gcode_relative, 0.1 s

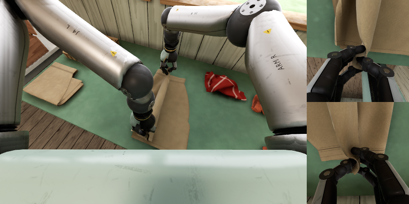R 658 -86 76, -1 0 -100, 34 94 0, 2, tips 0 -11 144, 23 -4 143, 0 9 147, -23 -3 143. L 276 41 110, -6 3 -100, -35 -94 0, 0, tips 0 6 143, 23 5 143, 0 -12 149, -23 8 140. Base. Head 0 60. Camera 122 0 621, 49 0 -87, 0 -100 0

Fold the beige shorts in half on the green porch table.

T1 G91 G1 X-1.7 Y-3.5 Z-3.0 A0.0 B0.0 C0.0 S0.0
T2 G91 G1 X-3.4 Y-6.6 Z-4.7 A0.0 B0.0 C0.0 S0.2
